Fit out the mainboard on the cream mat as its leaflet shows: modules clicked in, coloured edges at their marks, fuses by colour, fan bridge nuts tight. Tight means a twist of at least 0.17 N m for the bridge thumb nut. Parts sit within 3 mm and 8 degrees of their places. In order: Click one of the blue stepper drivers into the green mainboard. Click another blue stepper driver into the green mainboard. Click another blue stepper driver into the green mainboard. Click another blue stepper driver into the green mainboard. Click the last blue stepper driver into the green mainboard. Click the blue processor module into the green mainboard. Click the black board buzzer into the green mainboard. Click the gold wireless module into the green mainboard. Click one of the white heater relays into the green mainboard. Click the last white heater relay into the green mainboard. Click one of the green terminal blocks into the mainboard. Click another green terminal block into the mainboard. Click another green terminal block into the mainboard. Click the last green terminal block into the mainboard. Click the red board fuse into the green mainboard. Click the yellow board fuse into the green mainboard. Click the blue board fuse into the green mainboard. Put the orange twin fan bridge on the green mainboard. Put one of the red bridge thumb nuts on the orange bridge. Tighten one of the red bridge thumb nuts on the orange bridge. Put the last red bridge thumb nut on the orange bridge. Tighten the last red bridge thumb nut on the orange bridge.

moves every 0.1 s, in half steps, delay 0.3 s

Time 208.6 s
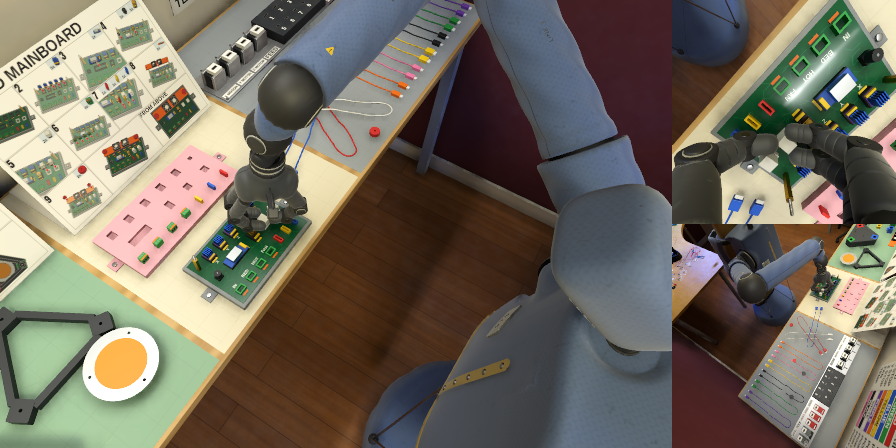C559 R472714381489599498402489486009t500482656i515510658m485517658e558603454

R501500497t500499500i500500499m500501500
Rt500497499i500502499m500502499
Rt500497500i500503500m500503500
Ri500502500m500503500
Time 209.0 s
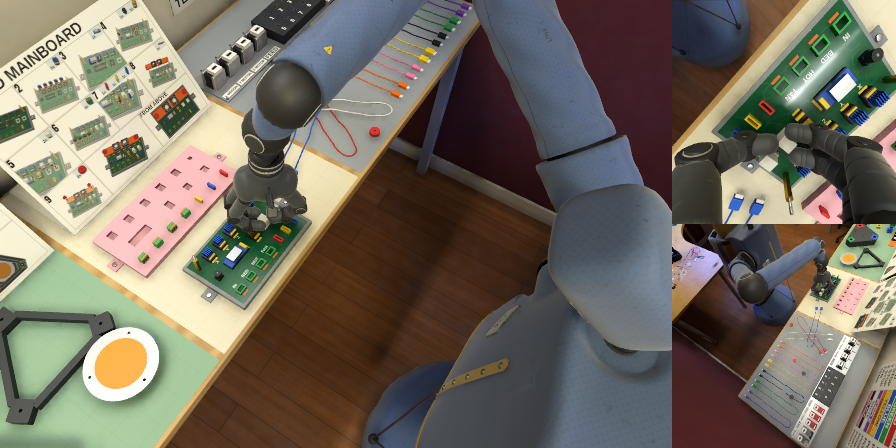C559 R472713381491600498401490486009t500482657i515510659m485517659e558603454

hold
Rt500501500i500501500
R499498498t500501500m500502500
R499490498
R501482497e504490495
R501472497m500499500e508484495
